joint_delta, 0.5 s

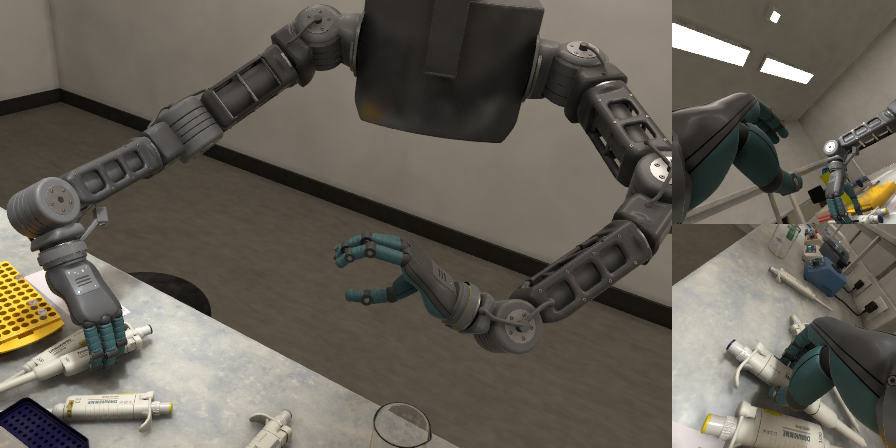R joints 48 39 -27 51 79 -77 -70, 643 -404 27, 2 -1 -100, 50 87 0, 28, tips 17 27 124, 20 70 125, 3 69 125, -12 68 121. L joints 73 28 -99 71 37 54 43, 584 -60 205, 12 -95 -29, -4 29 -96, 54, tips 15 -12 124, 21 -81 126, 4 -81 125, -12 -82 122. Torso joints 274. Base. Camera 1255 24 650, -86 -14 -48, -21 97 9

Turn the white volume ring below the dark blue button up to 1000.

R473559514700500484731485t500531488i500480494m501491497r500496499 L489465505468499496495501t500500500i500500500m500501500r500500500 T501 B500500500
